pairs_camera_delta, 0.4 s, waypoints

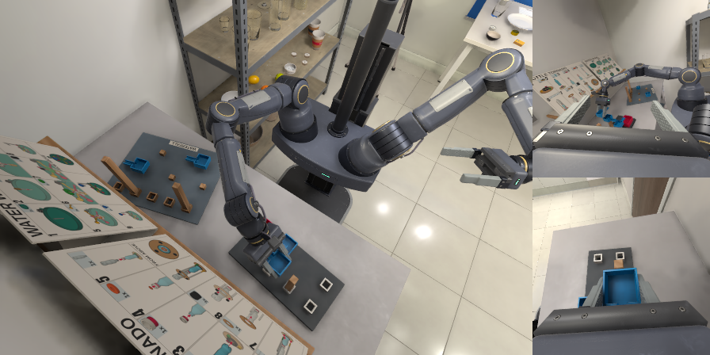R 40 254 808, 46 77 44, -66 63 -41, 52. L 462 -33 679, -99 -9 9, 13 -58 81, 110. Base. Camera 1021, 4 -51 -86

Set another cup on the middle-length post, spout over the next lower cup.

R: position x=+1 y=+0 z=+0 grip=-10 | L: position x=+1 y=+1 z=+0 rotation rx=-0.1 ry=+0.0 rz=+0.0 | base forward=+4 left=+60 turn_left=+0.0
